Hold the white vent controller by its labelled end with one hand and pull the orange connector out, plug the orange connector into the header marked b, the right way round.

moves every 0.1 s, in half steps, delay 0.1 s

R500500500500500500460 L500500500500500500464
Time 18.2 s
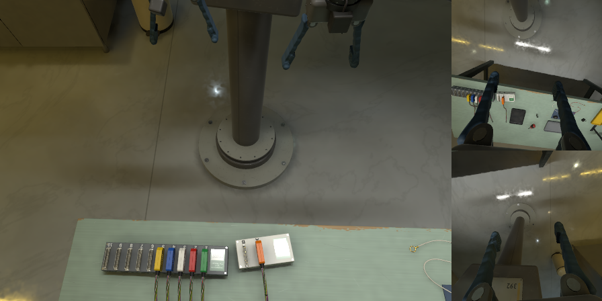C564 R470640392500600500400500500124e390594404 L543636368500600500600500500124e622599373

R503504490498500500460 L499506492502496502500
R509512477496500499460 L498516482503488504500
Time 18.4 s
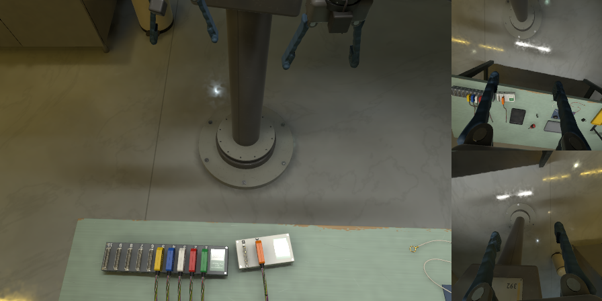C564 R470640392500600500400500500124e390594404 L543636368500600500600500500124e622599373

R520522456494498499500 L497530463507478509500
R528532437492498499460 L495542447511468511500
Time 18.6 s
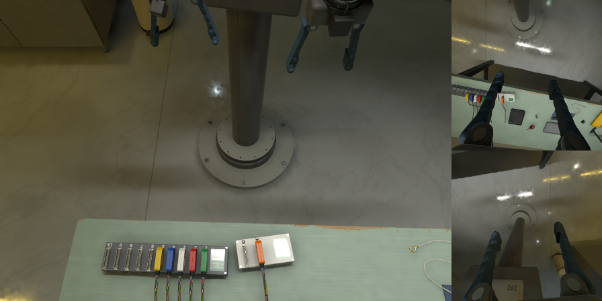C564 R471641390500600499400500500115e390594404 L543637366499600501600501504091e622600373

R534538422488496498460 L494552435514462514500
R537542414488496500460 L493558429514458516500
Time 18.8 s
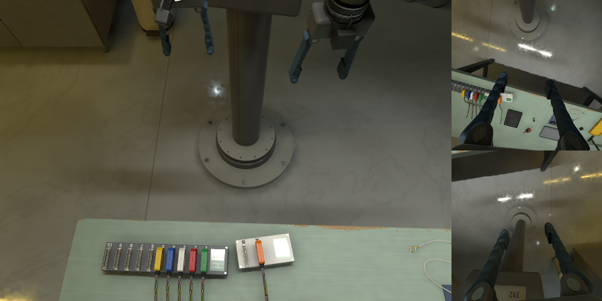C564 R473643385501600497400501499078e392595402 L543640362495600504599504513088e623603373

R538544410486496500464 L494560425514456518500
R538544408486498500500 L494560425514454518500
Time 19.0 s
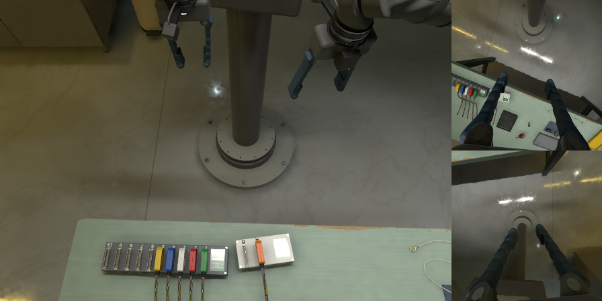C564 R476646378500600494400500498037e395596399 L542645357490599508597508524088e624608372

R538544408484498498500 L494560423514454518500
R538544408484496498500e536530468 L494558425514454518500
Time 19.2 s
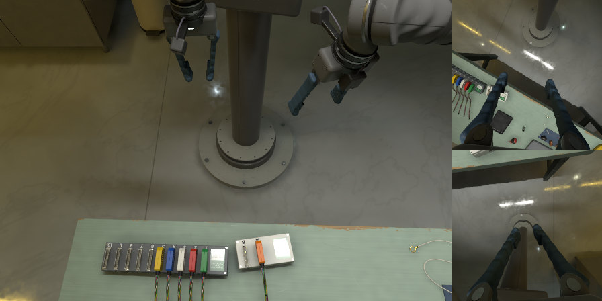C564 R479650371500600491400500497031e398597397 L541650351484598511592511536088e625612373

R538544410484496498500 L494558425514454518500
R540544410486496498500 L494558425514454518500
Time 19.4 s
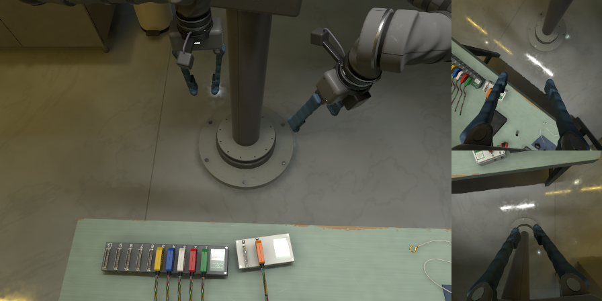C564 R482653364501599487400500496031e401599394 L541654345478597512587513548088e625617373

R538544408486498498500 L492560422512456518500
R540544408486496498500 L492560422512456516500
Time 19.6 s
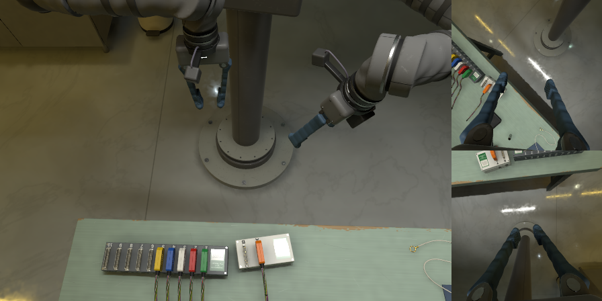C564 R485657356501599484400501495031e404601392 L540659339472595513579515559088e626621373

R538544408484496498500 L492560422512456516500
R538544408484496498500 L492558424514454518500
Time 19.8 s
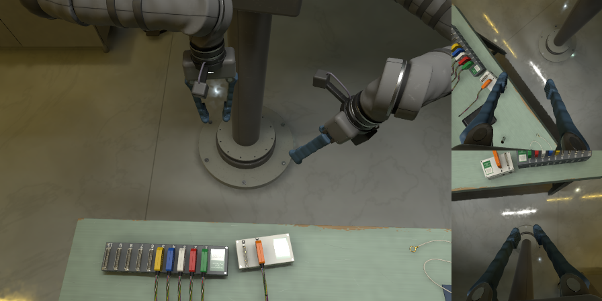C564 R488660349502598481400501495031e408603389 L540664332466593513571516569088e625625373

R538544410484496498500e544536475 L494558423514454518500
R540544410484496498500e547538476 L494558423514454518500
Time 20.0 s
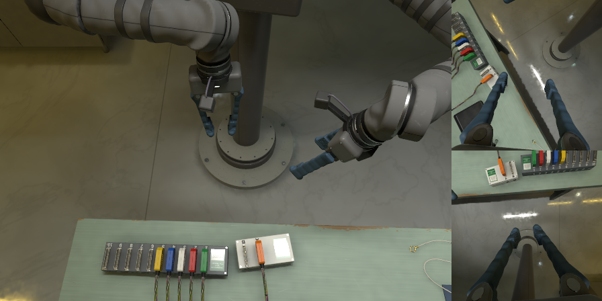C564 R491664342502597477400501494031e411605387 L539668326461591512561516578088e625628373

R540544410484498498500e547540476 L494560423514454518500
R538544410486498498500e549538478 L492560422514454518500
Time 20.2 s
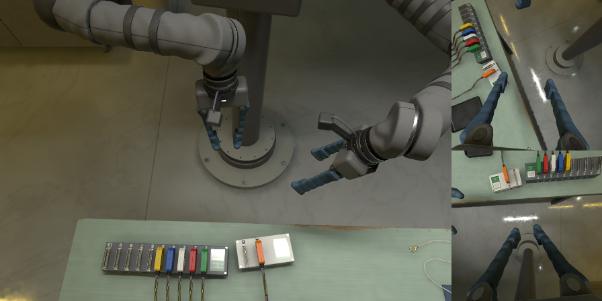C564 R494667335503596473400501492031e415608385 L539673320455589511550515585088e624632373

R538544408486498500500e553538479 L492560422514454518500
R538544408486496500500 L494558423512454518500
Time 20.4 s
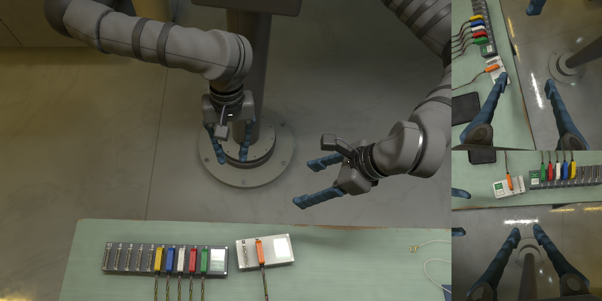C564 R497671328503595470400501492031e419611383 L538677314449586509539513591088e623636373

R540544408484496498500 L494556425512456516500
R540544408484496498500 L493552431514456518500e478552501
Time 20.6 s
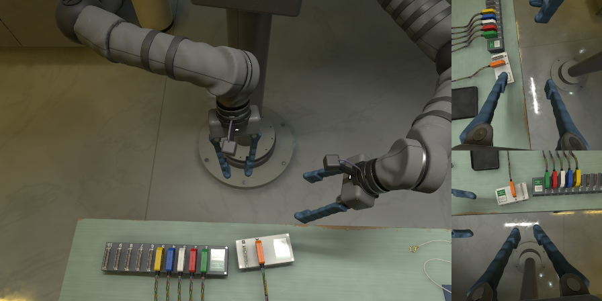C564 R500675321503594467400500491031e423614382 L537682308445583506526511596088e621639372

R538544410482496498500 L492548436514454518500
R538546410480496499500e554530489 L493544445514454518500
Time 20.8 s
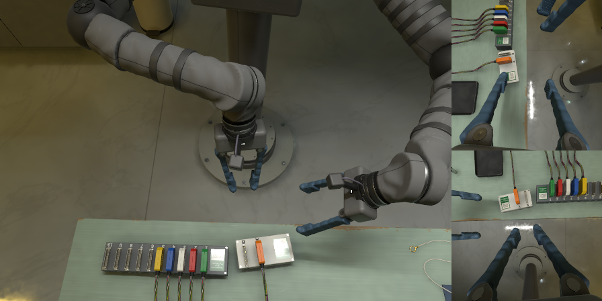C564 R504678314504593463400500490031e428617380 L537686302440580502514508599088e619643372

R536548412480496497500e556526491 L491546446512458516500
R535554414e566530492 L487556442510464513500
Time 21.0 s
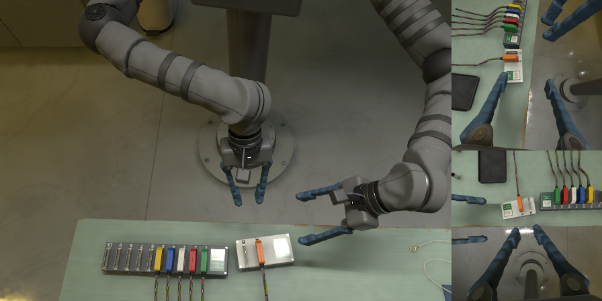C564 R506682307504591459401500489031e432620379 L536690298437577498502504600088e618647372

R528558423492498499500e567538495 L479572443507474509500
R523564434 L468586451
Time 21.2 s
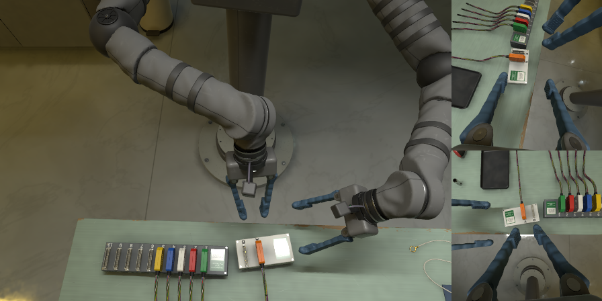C564 R509686300505590456401500488031e437621378 L535694293434575494492501600088e616650372

R514560451 L464582465
R506548467 L468566480
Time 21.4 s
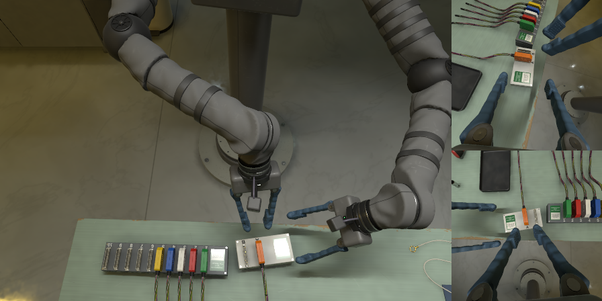C564 R511691295505590456401500488031e443625378 L533701290433574493488499599088e611653371

R503530480 L479542491
R501516492 L488524498
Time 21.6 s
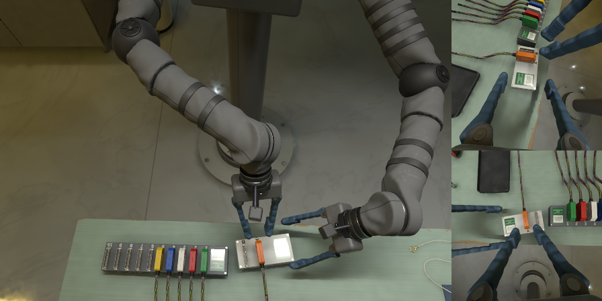C564 R511695292505589456401500488031e447628378 L530706288433574492488499599088e607656370

L494510499
hold
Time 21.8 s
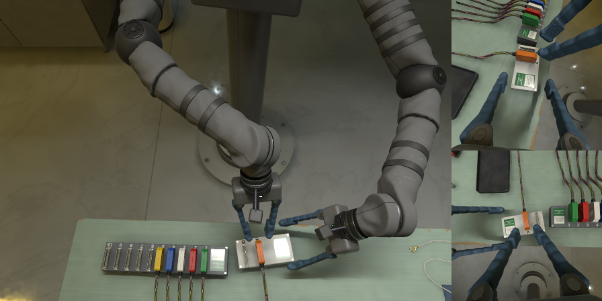C564 R512696292505589455401500488031e448629378 L529708288434574492488500599088e606657370

hold
hold
R500502498 L494508497
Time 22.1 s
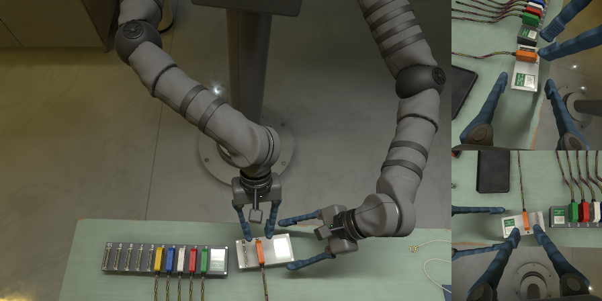C564 R511696291505589455401500488031e448629378 L529708288434574492487500599088e606657370

R501506496 L486518496
R501510492 L477532493
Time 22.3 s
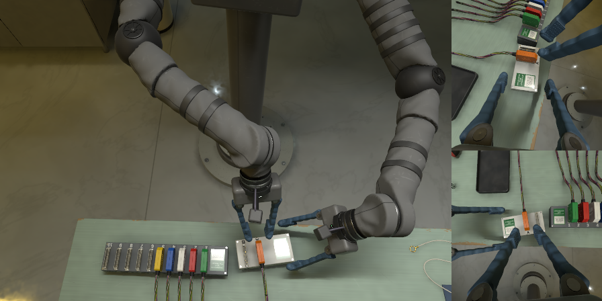C564 R511696291505589455401500488031e448629378 L529709288434574492487500599088e606657370

R502516488 L469542490
R502518488 L465544489
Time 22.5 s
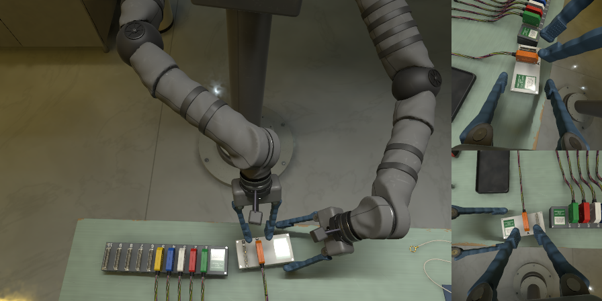C564 R511697291505589455401500488031e449629378 L527711287434574492488500599088e604658369

R502522486 L465542491
R502522486 L472532494
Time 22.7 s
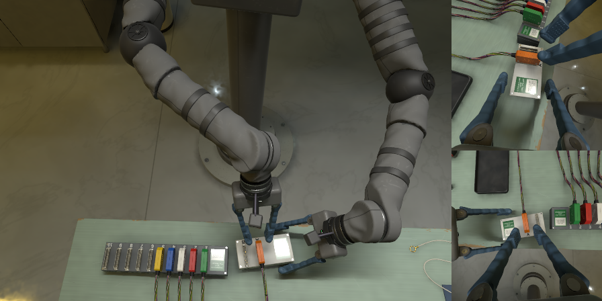C564 R512699290505589455401500488031e450630378 L524715286433574492488500599088e601659368

R502522486 L480522497500498500460
R502522486 L488512498500498500460
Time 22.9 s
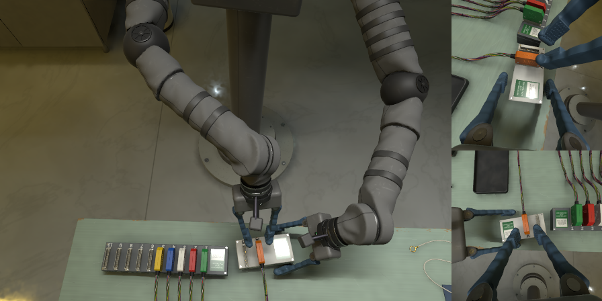C564 R512701288505589455401500488031e451631379 L522717286433574492488500599088e598660368

R502522486 L496506499500500500460
R502524486
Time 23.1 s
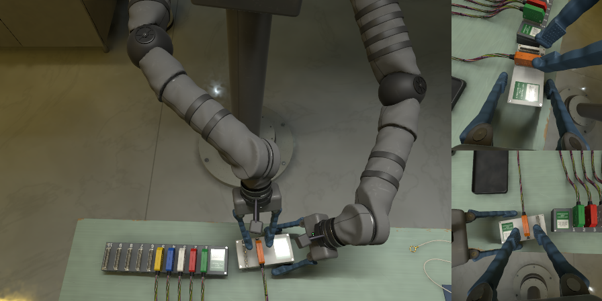C564 R512702287505589455401500488031e453632379 L521718286434574492487500599088e597661368

R502526488
R502524488 L500500500500500500460
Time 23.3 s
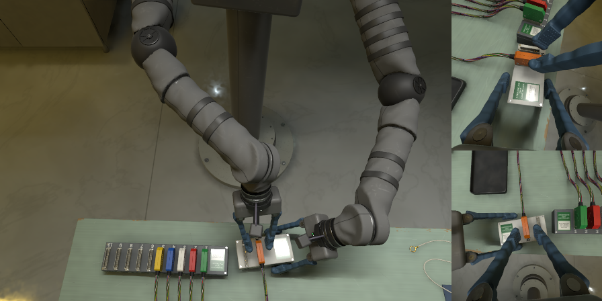C564 R512704286505589455401500488031e455634379 L521718286433574492488500599070e597661368

R502524488 L500500500500500500490
R500524488 L500500500500500500490
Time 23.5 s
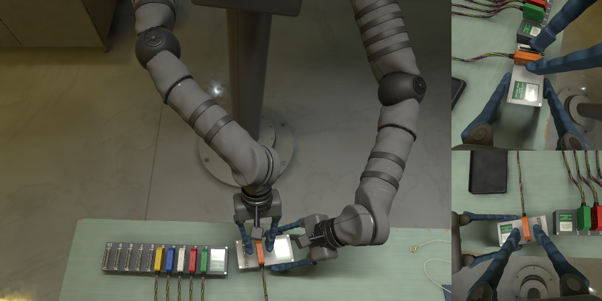C564 R512706285506589455401500488031e457635379 L521718286433574492488500599069e597661368

R502524488 L500502500500500500490
R503520490 L500508500
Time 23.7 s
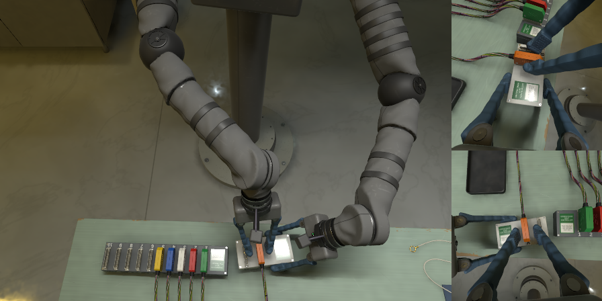C564 R512708284506589455401500488031e459636380 L521718286433574492488500599069e597661368

R501516490 L500518500
R501512492 L500526500
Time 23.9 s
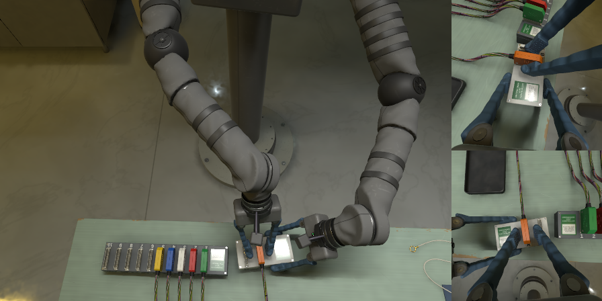C564 R512710284505589455401500488031e461637380 L521718286433574492488500599069e596661368

R501510494 L500534500
L500536500
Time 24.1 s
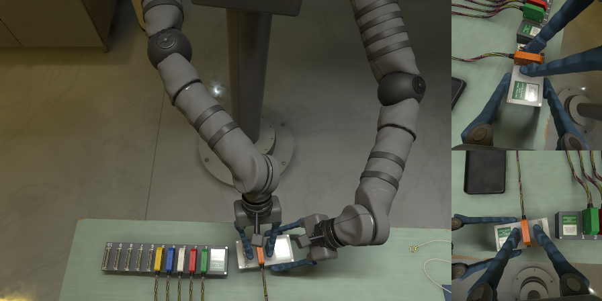C564 R512710283506589455401500488031e463638381 L521718286433574492488500599069e596661367

hold
hold
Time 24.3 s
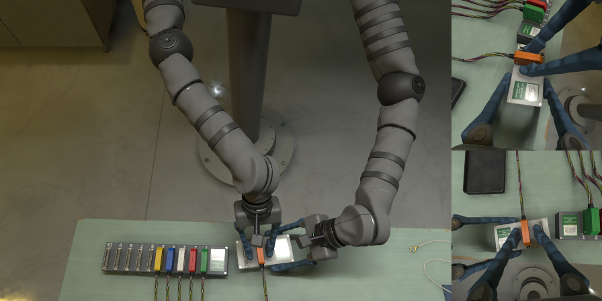C564 R512711283506589455401500488031e463638381 L521718286433573492488500599069e596661368

R500502498500498500469
hold
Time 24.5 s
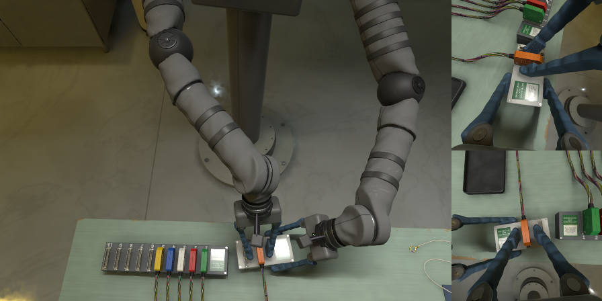C564 R512711283505589455401500488031e463638381 L521718286432573492488500599069e596661368

hold
hold
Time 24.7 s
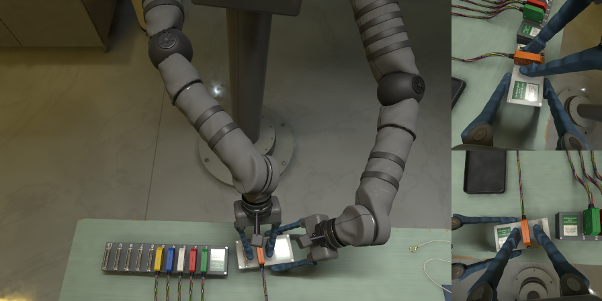C564 R512711283506589455401500487031e463638381 L521718286432573492488500599069e596661368

hold
hold
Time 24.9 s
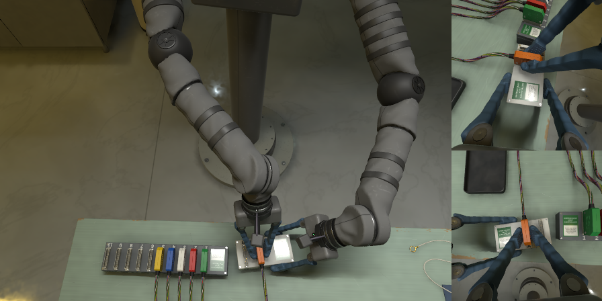C564 R513711283506589455401500487013e463638381 L521718286432573492488500599069e596661368

hold
R498498498
R498494498
R498490498
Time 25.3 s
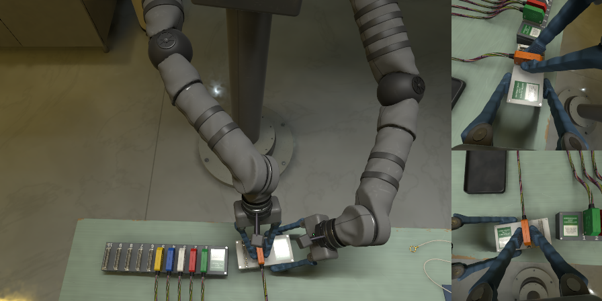C564 R513711283506589455401500487013e463638381 L521718286432573492488500599069e596661368

R500486498
hold
R500486498
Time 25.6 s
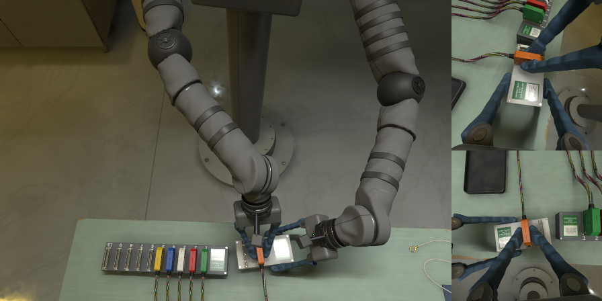C564 R512711283506589455401500487013e463638381 L521718286432573492488500599069e596661368

hold
hold
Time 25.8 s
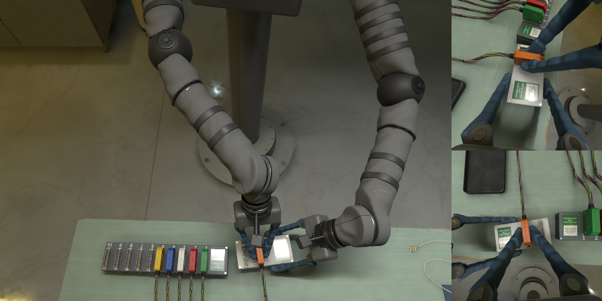C564 R512711283506589455401500487013e463638381 L521718286432573492488500599069e596661368

R501486496496500499500
R502484496492500499500
R502484496490500499500
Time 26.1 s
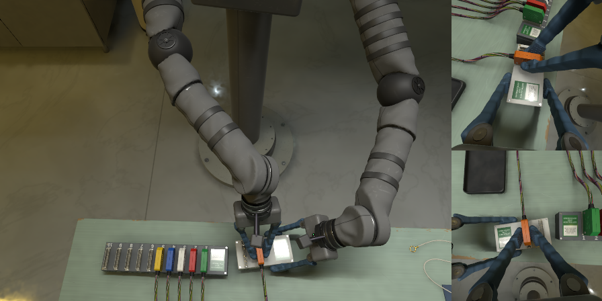C564 R512711283506589455401500487013e463638381 L521718286432573492488500599069e596661368

R502482496
R503482494498500500500 L502536502
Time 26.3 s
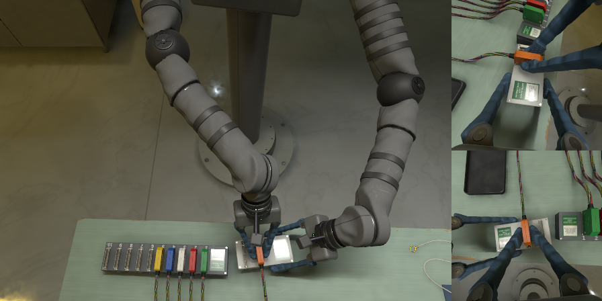C564 R512711283506588453401500488013e461638380 L521718285432573492488500599069e596661368

R503482494506500501500
R503484492512500502500
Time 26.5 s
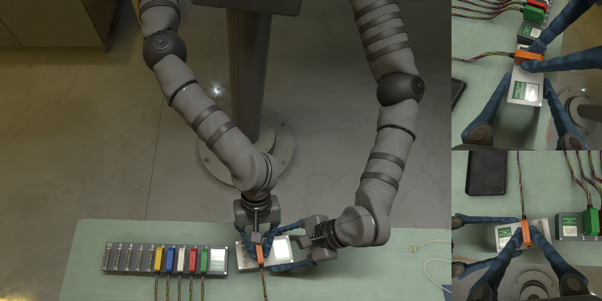C564 R512710283506588452401500487013e460638380 L521718285432573492488500599069e596661368

R502486496514500502500
R502492498512500502500
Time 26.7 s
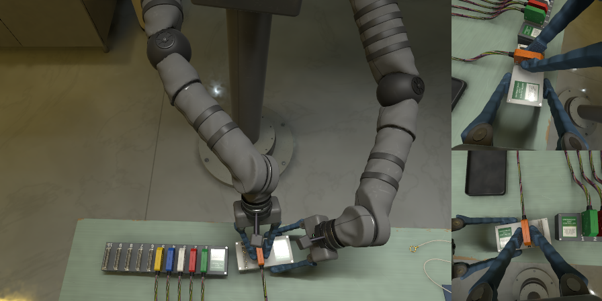C564 R512709282506589455401500487013e464637381 L521719285432573491487500599069e596661368

R500504500
R498502498498500500500
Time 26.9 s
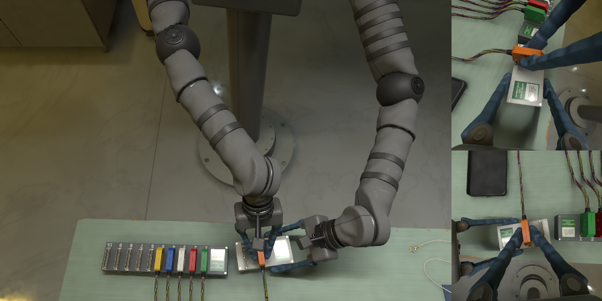C564 R513708282506591458401500487013e469635381 L521719285432573491487500599069e596661368

R500500500490500499500
R498500502486500498500
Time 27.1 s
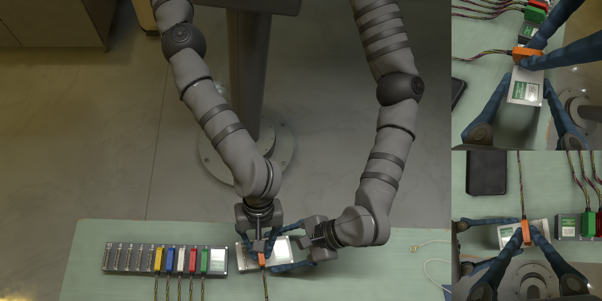C564 R513707282506591459401500487013e471635382 L521719285432573491487500599069e596661368

R499500504488500498500
R500500502496500499500
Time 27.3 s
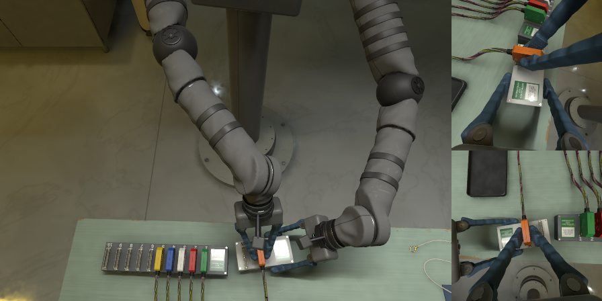C564 R513707282505589455401500487013e465636380 L521719285432573491487500599069e596661368

R500500500502500500500
R500500498506500501500
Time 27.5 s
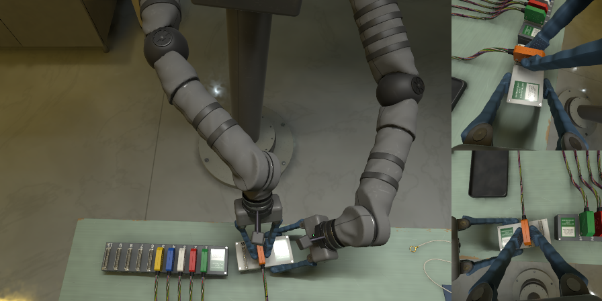C564 R513707282506588453401500487013e461636380 L521719285432573491487500599069e596661368

hold
hold
